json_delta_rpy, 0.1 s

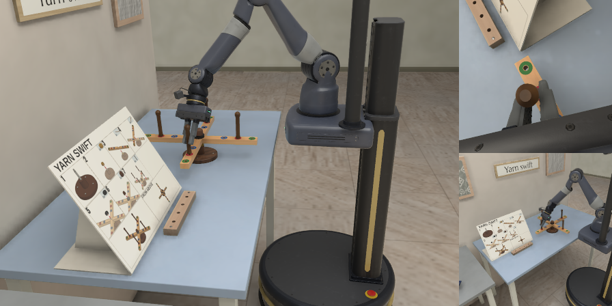R 479 321 124, 11 50 -86, 98 -21 0, 13. Base. Camera 19 1650 670, 21 -89 -39, -98 -22 -4

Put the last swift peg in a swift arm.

{"arm": {"position": {"x": 0.0, "y": 0.0, "z": -2.5}, "rotation": {"roll": -0.2, "pitch": 0.1, "yaw": 0.0}, "grip": 0.07}}
